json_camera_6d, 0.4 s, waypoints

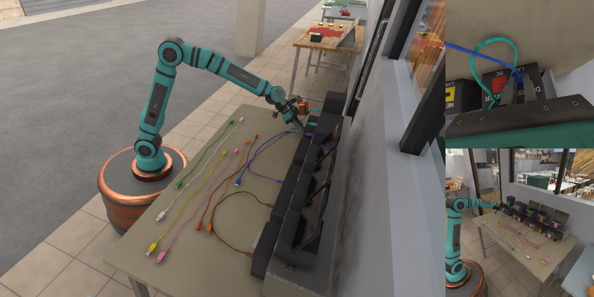R 414 -106 1390, 66 74 16, 42 -53 73, 15. Camera 783, 1 -80 -60
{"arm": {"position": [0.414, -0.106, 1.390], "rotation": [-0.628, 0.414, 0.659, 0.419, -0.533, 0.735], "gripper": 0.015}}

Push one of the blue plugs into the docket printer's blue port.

{"arm": {"position": [0.412, -0.107, 1.389], "rotation": [-0.629, 0.414, 0.659, 0.419, -0.533, 0.735], "gripper": 0.027}}
